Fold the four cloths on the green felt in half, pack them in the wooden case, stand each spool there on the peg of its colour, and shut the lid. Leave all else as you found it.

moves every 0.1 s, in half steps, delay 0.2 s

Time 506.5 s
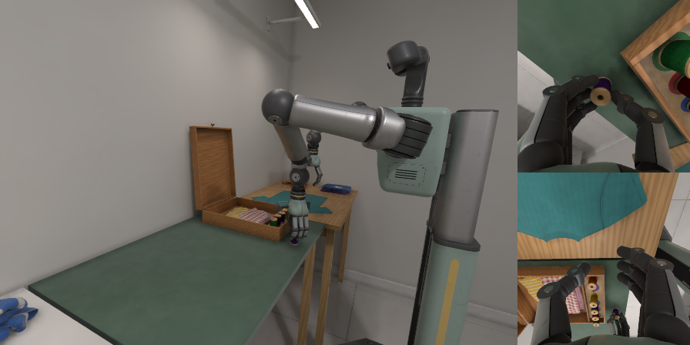C510 R574562577500600500591500459040t500471645i523528647m500528646r477528647e639464601 L540598484500600500472500596025t500518643i523484645m500476647r477484645e513482431

Lt500499500m500505499
Lt500499500i500498500r500498501
Lt500500501i500498500m500504499r500498501
L501490497m500503499
L501474497
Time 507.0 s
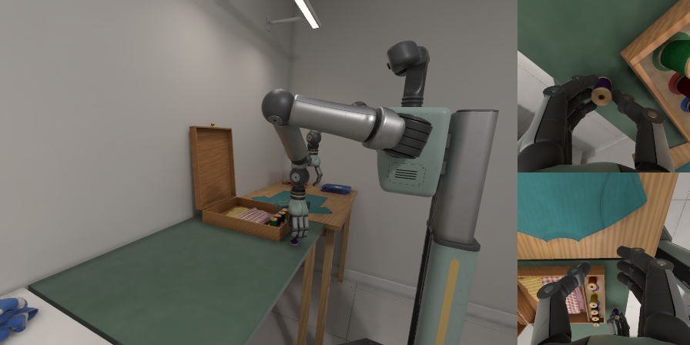C510 R574562577500600500591500459040t500471645i523528647m500528646r477528647e639464601 L540598484500600500472500596026t500520645i523483646m500476647r477483646e513482431

L500452500500496500500t500499499i500499500r500499500
L501434502500490500500e509454486
L503426505500486500500m500502500e512450489
L506430511500484500500e512456494
L508446520500482500500
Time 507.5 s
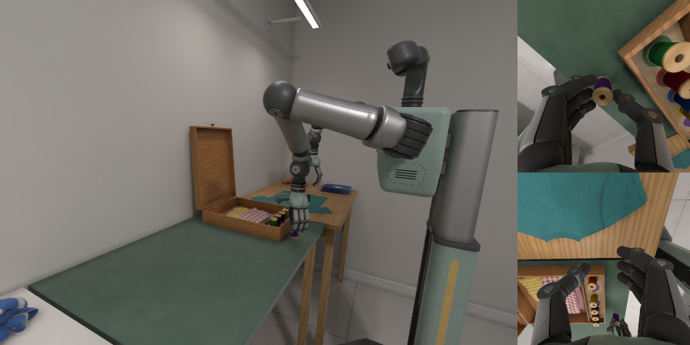C510 R574562577500600500591500459040t500471645i523528647m500528646r477528647e639464601 L540589484500600500469500595027t500522645i523481646m500477647r477481646e514475429

L511466530499478498500m500503499
L513478543499474498500m500504499
L517484559500474500500
L519486571500474500500t500498499
L520488578500474500500i500501500
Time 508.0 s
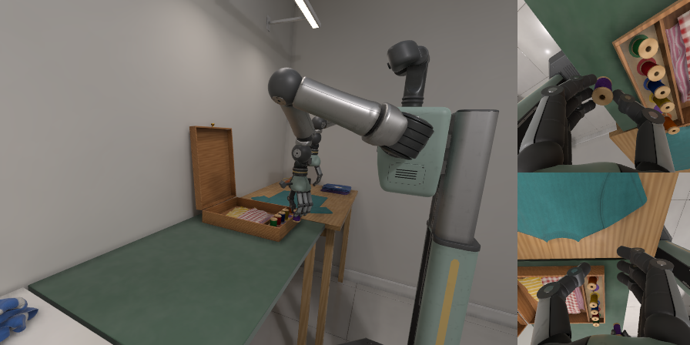C510 R574562576500600500591500459040t500471645i523528647m500528646r477528647e639464601 L543576491501600500451500587027t500522645i523481646m500477647r477481646e517468432

L518490583500474500500t500497499r500501500e523502576
L517494581500476500500
L510496576501476502500t500496499m500504499
L505498570501474502500
L497500564502474499500t500497500
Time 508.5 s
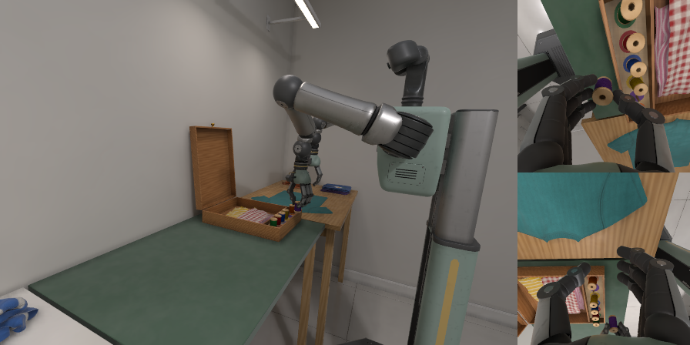C510 R574562577500600500591500459040t500471645i523528647m500528646r477528647e639464601 L547573513500600499431501573026t500521645i523482646m500477647r477481646e523468451

L489504566502474499500t500498500m500503499
L485506562500478500500t500499500
L484508551500482500500i500499500r500499500
L485506541501484502500m500502499
L488504529501488502500
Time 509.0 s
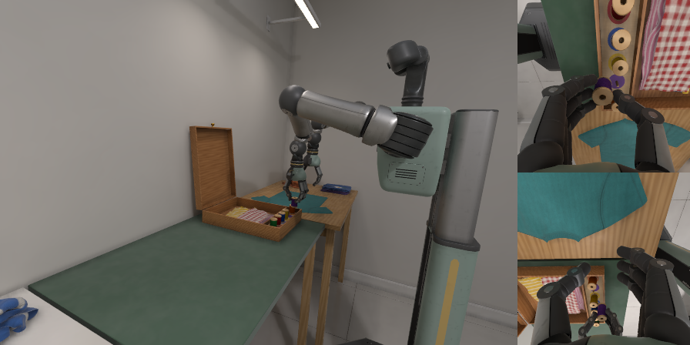C510 R574562577500600500591500459040t500471645i523528647m500528646r477528647e638464601 L545574532501600500416501554027t500521645i523482646m500477647r477482646e529473466

L493502517503492501500t500499500m500502500
L497500506
hold
hold
hold
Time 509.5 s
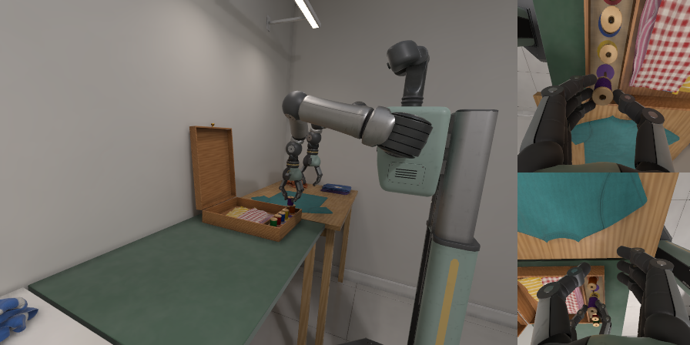C510 R574562577500600500591500459040t500471645i523528647m500528646r477528647e639464601 L542575540500600500411500546027t500522645i523481646m500477647r477481646e532476471

L500502496
L498504496
L496506497
L495508498
L496510497
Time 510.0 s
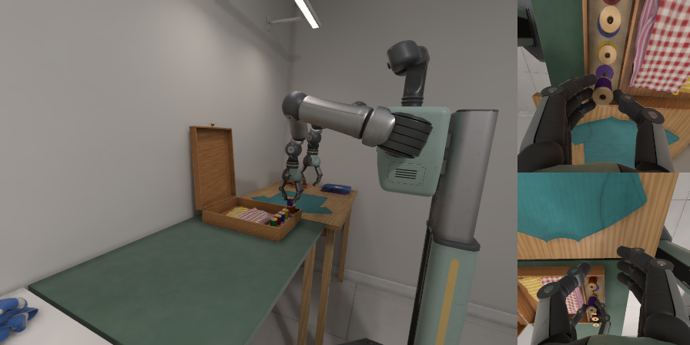C510 R574562577500600500591500459040t500471645i523528647m500528646r477528647e639464601 L542576540500600501411500546027t500522645i523481646m500477647r477481646e532476471

L498510496
L501510497
L501510497
L501510497
L501510497
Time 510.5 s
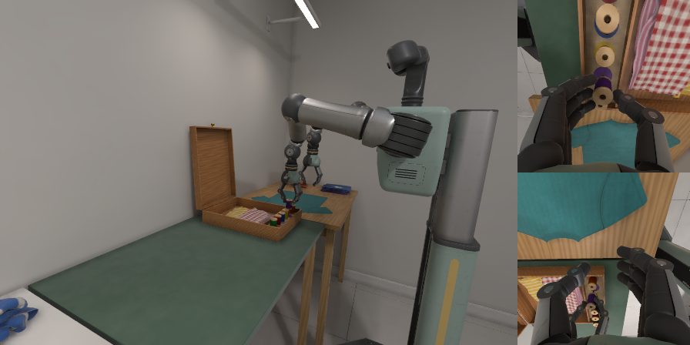C510 R574562577500600500591500459040t500471645i523528647m500528646r477528647e639464601 L541579540500600501411500546027t500522645i523481646m500477647r477481646e532478472

L501510497500500500500
L501510497
L501508497
L501506497
L501504497
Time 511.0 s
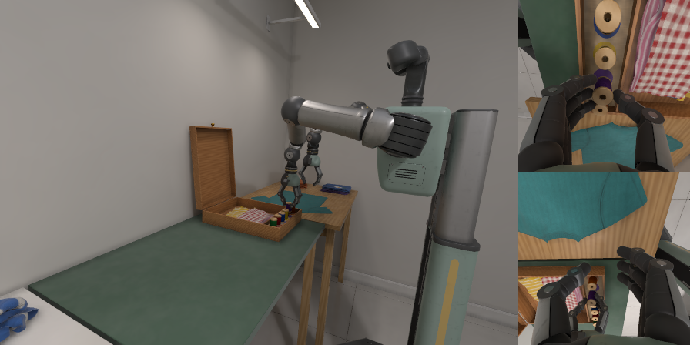C510 R574562577500600500591500459040t500471645i523528647m500528646r477528647e639464601 L541583540500600500411500546027t500522645i523481646m500477647r477481646e532480472

L501504497
hold
hold
hold
L501500497
L501502497
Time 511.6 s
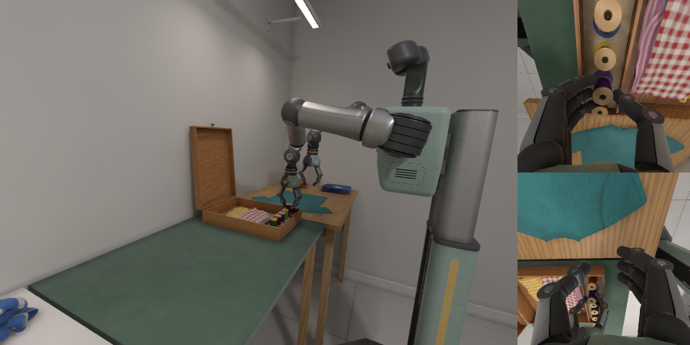C510 R574562577500600500591500459040t500471645i523528647m500528646r477528647e639464601 L541584540500600500411500546027t500522645i523481646m500477647r477481646e532481473

L501506497
L501508497
L501508497
L501508497
L501508497
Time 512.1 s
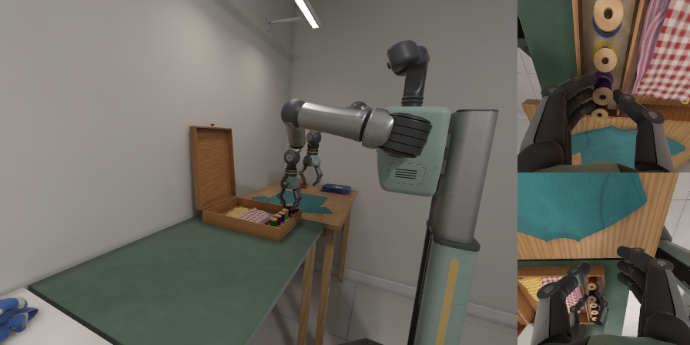C510 R574562577500600500591500459040t500471645i523528647m500528646r477528647e639464601 L541586540500600500411500546027t500522645i523481646m500477647r477481646e532482473

L501506497
L501504497
L501502497
hold
L501500497
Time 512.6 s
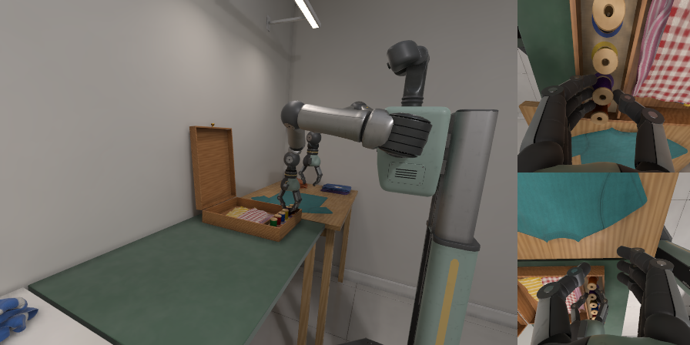C510 R574562577500600500591500459040t500471645i523528647m500528646r477528647e639464601 L541588540500600500411500546027t500522645i523481646m500477647r477481646e532484473

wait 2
Lm500501499
Lt500499500m500501500
Lt500501500m500499500
Li500499500r500499500
Lt500502500i500498500m500499500r500498500
Lt500502500i500498500m500499500r500498500
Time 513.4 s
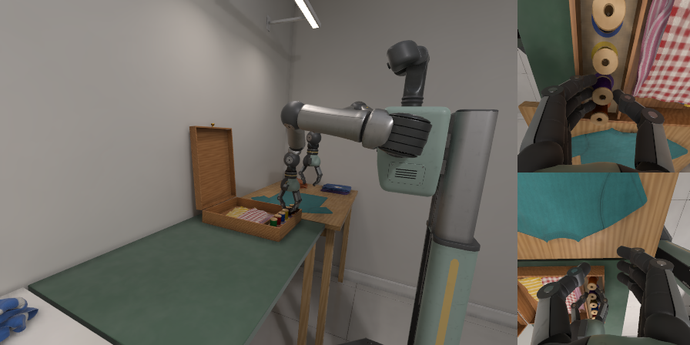C510 R574562577500600500591500459040t500471645i523528647m500528646r477528647e639464601 L541588540500600500411500546028t500522645i523481646m500476647r477481646e532484473

Lt500504500i500496500m500497500r500496500
Lt500507500i500493500m500494500r500493500
Lm500495499
Lm500498499
Li500498500m500501500r500498500
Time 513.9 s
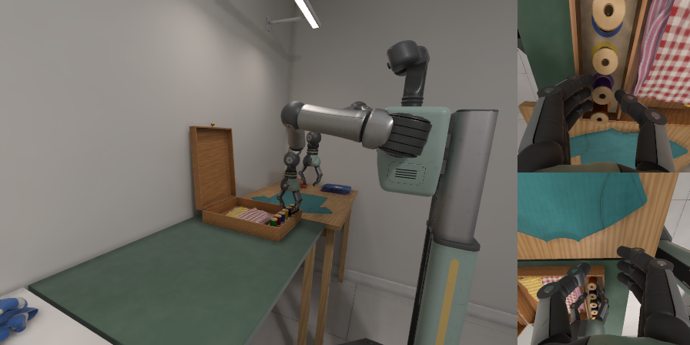C510 R574562577500600500591500459040t500471645i523528647m500528646r477528647e639464601 L541588540500600500411500546038t500527646i523475646m500472647r477475646e532484473

Lt500500499
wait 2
L501486497
L500472496
L500458496498502501500e506472499
L500448496498506501500e513460503
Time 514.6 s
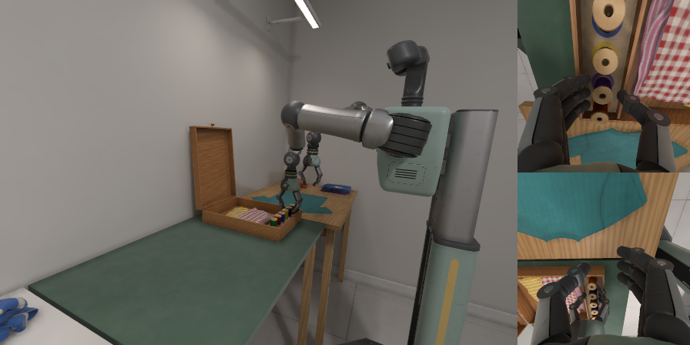C510 R574562577500600500591500459040t500471645i523528647m500528646r477528647e639464601 L541587540500600500411500546040t500529645i523473646m500472647r477472646e532483473

L498444496496510502500e513464503
L495446494495514503500e515464503
L492448493495516503500
L488448490496516505500
L488456490496514502500
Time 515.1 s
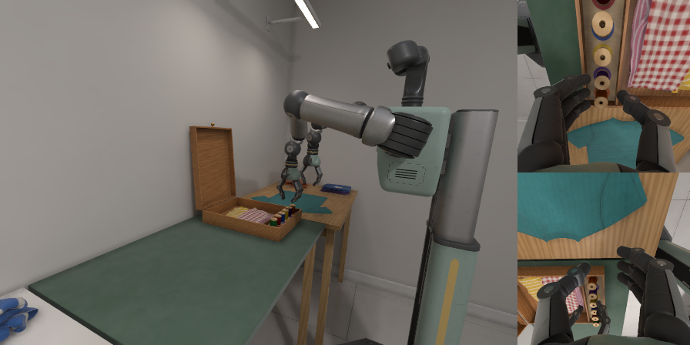C510 R574562577500600500591500459040t500471645i523528647m500528646r477528647e639464601 L540573540498600497416500554040t500529645i523473646m500472647r477472646e535471472

L487462489496512502500
L488472490496508502500
L492478493498506501500
hold
hold
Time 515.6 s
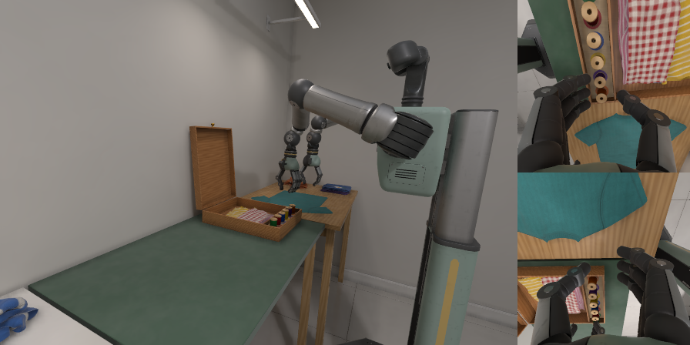C510 R574562577500600500591500459040t500471645i523528647m500528646r477528647e639464601 L536563538496600494422500563040t500529645i523473646m500472647r477472646e537465471

L501498497
hold
Lt500501500i500499500r500499500
Lt500507503i500488503m500493502r500490502
Lt500522505i500465502m500479504r500469503
Lt500536503i500447495m500464502r500440491
Lt500535499i500446485m500463498r500444486
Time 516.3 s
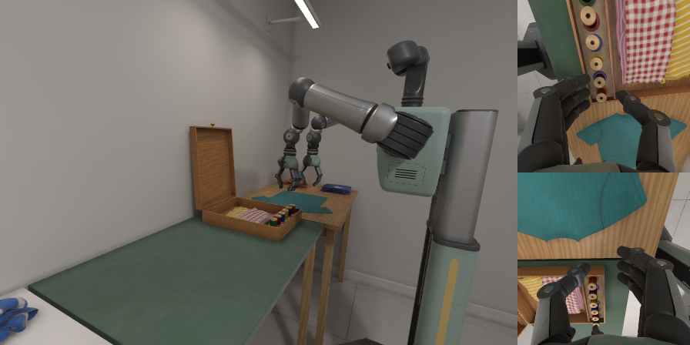C510 R574562577500600500591500459040t500471645i523528647m500528646r477528647e639464601 L536562538496600494423500563047t500533646i523466648m500468648r477467648e537465471

Lt500529495i500459481m500474495r500463485
Li500479488m500487496r500483490
Li500489492r500489492
Li500494496r500492494
L500498496499500503500t500500499m500502500
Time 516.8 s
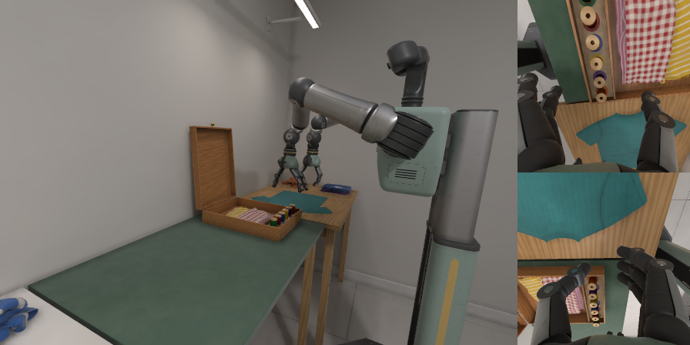C510 R574562577500600500591500459040t500471645i523528647m500528646r477528647e639464601 L536562538496600494423500563126t500572646i523403634m500428647r477405636e537465471

L497494495498506505500t500495500m500506500
L495486496497512506500t500492500m500509500
L490478494494518510500t500490500m500510500
L487474493493522513500t500490500m500510500
L484472495494522514500t500491500m500510500
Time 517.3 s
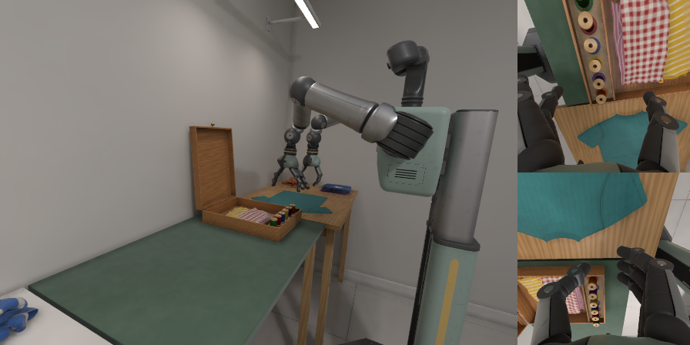C510 R574562577500600500591500459040t500471645i523528647m500528646r477528647e639464601 L535560537492599493425499567120t500570645i523398629m500433647r477398630e538463472

L482470496494524514500t500493500m500511500
L480468497492524515500t500494500m500511500
L478466498492524515500t500494500m500511500
L477466499494524514500t500493499m500511500
L477466499494522514500t500492499m500512500
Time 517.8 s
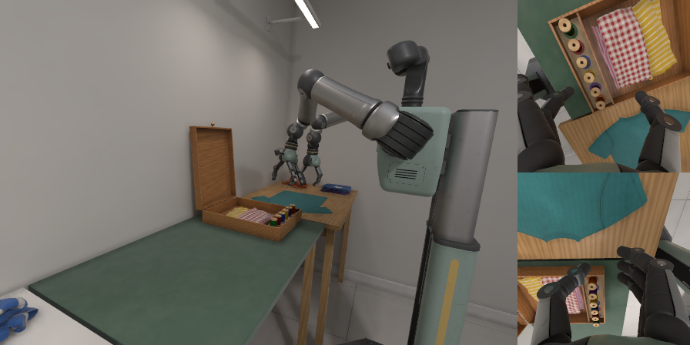C510 R574562577500600500591500459040t500471645i523528647m500528646r477528647e639464601 L530553537478597489442496581091t500558646i523398629m500449647r477398630e545456475

L477464499492522515500t500492500m500512500
L476462501492524515500t500491500m500512500
L474462502494524514500t500491500m500505500
L474460502494524514500t500491500m500505500
L472460503494522514500t500491500m500504500
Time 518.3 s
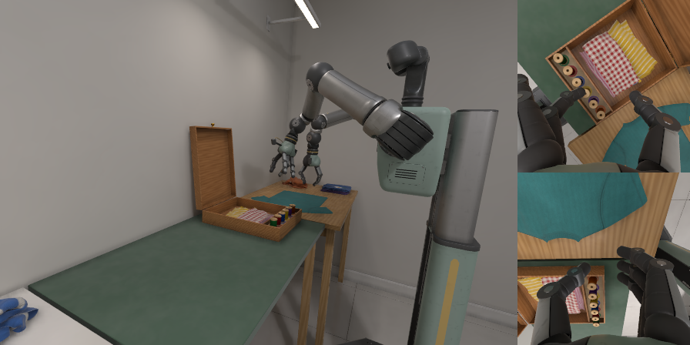C510 R574562577500600500591500459040t500471645i523528647m500528646r477528647e638464601 L523543537462592489462495593064t500548645i523398629m500466647r477398630e552450476

L472460503493522513500t500490500
L471458504493524513500t500489500
L471456504494524514500t500497499i500501500m500506498
L469454505496522518500t500499500i500499500m500501500e507486492
L469450505501518520500t500497500m500499500e501488488
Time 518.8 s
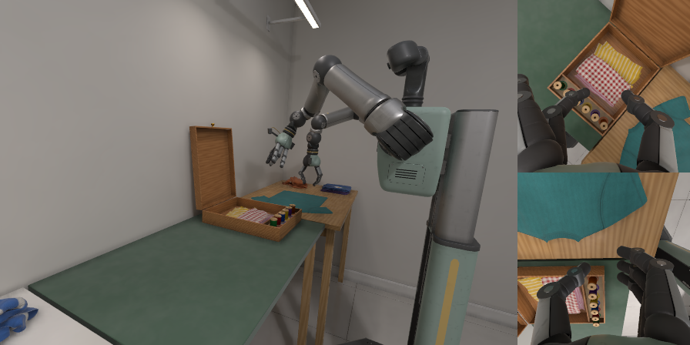C510 R574562577500600500591500459040t500471645i523528647m500528646r477528647e638464601 L515532539449585493484498599046t500535645i523398629m500472647r477398630e558444474

L465446507503516519500t500496500i500499500m500503500
L462442509503518519500t500491498i500504503m500511497r500502502
L463438510504518521500t500498500i500500501m500499500r500500499
L461436511504518521500m500495501
L457438513503518519500r500498498
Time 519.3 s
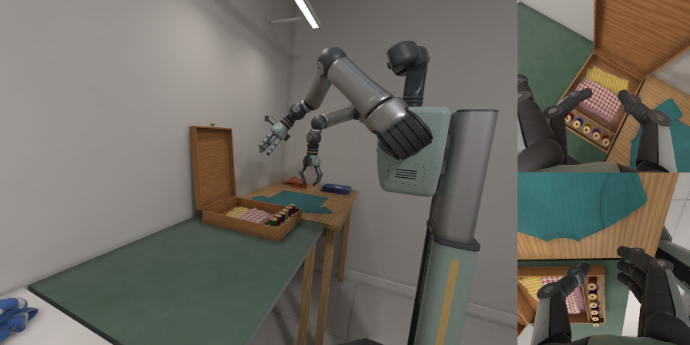C510 R574562577500600500591500459040t500471645i523528647m500528646r477528647e638464601 L505518542434575503503498600035t500530645i523398630m500477646r477398630e559439470

L454436515503518519500r500498498e492492484
L452440516503518519500e480500483
L450444517504518521500e478502484
L450452517504518521500e470508486
L451458519503516519500r500497498e459518485
